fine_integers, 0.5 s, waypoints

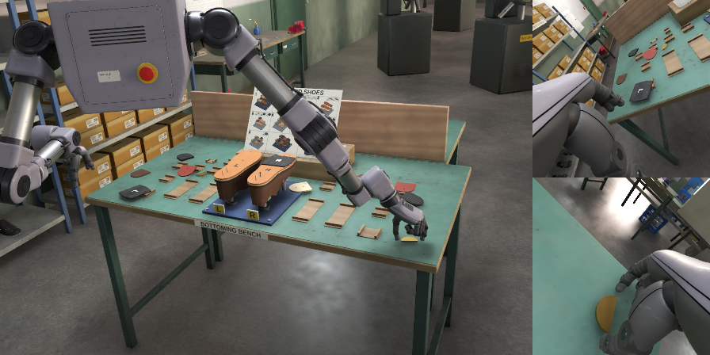R 76 -741 10, 0 -1 -100, -31 -95 1, 39, tips 15 10 124, 24 83 126, 5 44 75, -11 40 67, -27 37 60. L 306 289 220, 16 0 -99, -97 18 -16, 96, tips 15 10 124, 25 -100 126, 5 -104 126, -11 -40 66, -27 -37 59. Base. Camera -1262 -279 837, 92 -2 -40, -5 -100 -7
7601,-74144,975,30922,-4979,-42,3893,1505,959,12440,2380,8344,12566,500,4361,7476,-1128,3996,6651,-2700,3748,6006,30593,28891,21983,-19275,23142,-1558,9600,1466,957,12369,2539,-10032,12606,500,-10360,12569,-1133,-4034,6595,-2699,-3734,5949,0,0,0

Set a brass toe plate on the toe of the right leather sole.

7602,-74050,375,30886,-4983,-29,3555,1505,1309,12440,2380,7993,12566,500,4364,7502,-1132,4018,6685,-2702,3745,6011,30578,28873,21974,-19277,23151,-1564,9600,1475,969,12366,2532,-10357,12489,500,-10377,12567,-1139,-4032,6605,-2722,-3728,5958,0,-1,0
